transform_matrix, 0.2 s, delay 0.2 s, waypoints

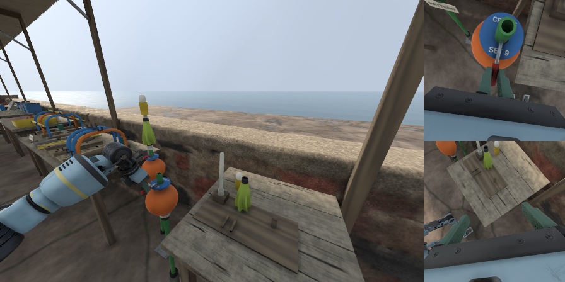R 523 -290 492, 36 46 -81, 86 -50 11, 110. L 553 504 181, 34 -4 -94, -12 -99 0, 13. Base. Head 24 20. Camera 209 38 583, 86 38 -34, 41 -91 0
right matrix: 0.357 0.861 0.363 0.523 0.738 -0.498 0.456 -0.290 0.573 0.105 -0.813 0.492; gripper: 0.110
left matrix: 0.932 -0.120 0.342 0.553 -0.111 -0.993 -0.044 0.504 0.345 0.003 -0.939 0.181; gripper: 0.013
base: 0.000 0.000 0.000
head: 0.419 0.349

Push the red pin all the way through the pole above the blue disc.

right matrix: 0.358 0.862 0.360 0.524 0.739 -0.497 0.455 -0.290 0.571 0.103 -0.814 0.492
left matrix: 0.936 -0.114 0.332 0.583 -0.108 -0.993 -0.037 0.500 0.334 -0.001 -0.943 0.181; gripper: 0.000
base: 0.001 0.000 0.000
head: 0.409 0.358
